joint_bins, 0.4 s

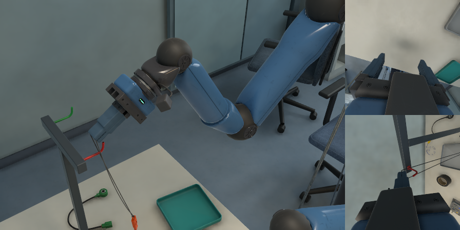R joints 19 33 116 8 -89 85, 672 -387 507, 86 -15 -50, -49 9 -87, 0. L joints -27 26 82 0 -108 27, 532 -10 181, 0 0 -100, 0 -100 0, 94. Torso joints 786. Camera 998 132 1022, -57 -54 -62, -69 73 0

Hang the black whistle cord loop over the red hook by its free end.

135 131 120 134 133 123 0 128 128 128 128 128 128 255 128
